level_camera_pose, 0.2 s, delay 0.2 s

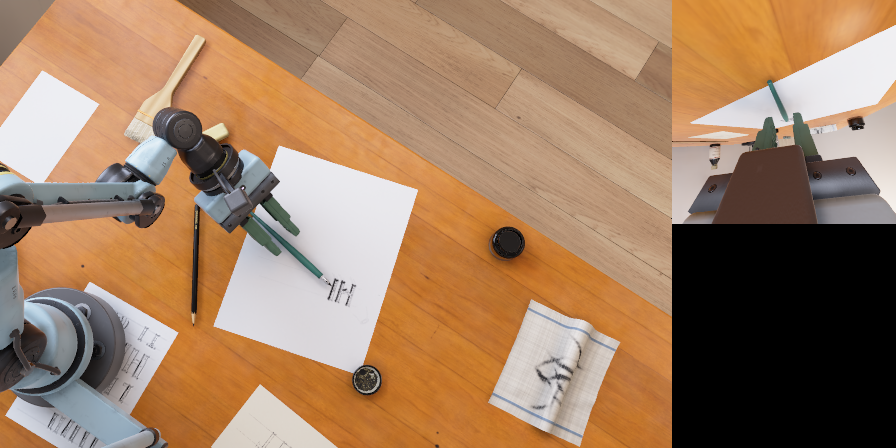R -73 914 167, 53 69 -49, 68 0 74, 27. Camera 1698, 1 98 20, 100 -1 0
R482728292553569451568500574027

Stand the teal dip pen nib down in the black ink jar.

R482732291553569451568500574027
